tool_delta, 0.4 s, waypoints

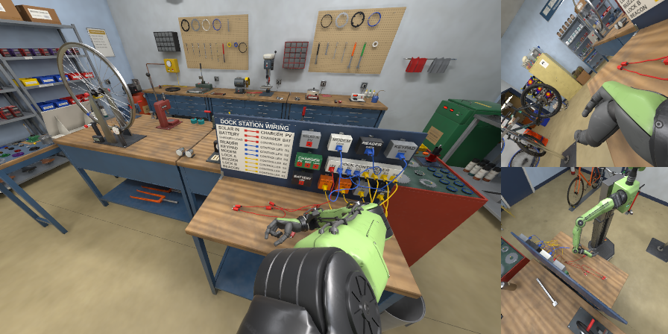R 85 620 373, -64 17 -75, -75 8 66, 17, tips 15 25 124, 16 69 125, 7 44 74, -10 40 66. Base. Head -60 36. Camera 702, 0 58 81, 100 0 0

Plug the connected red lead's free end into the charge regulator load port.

R460435429493472496499t500500500i500500500r500500500 B500500500
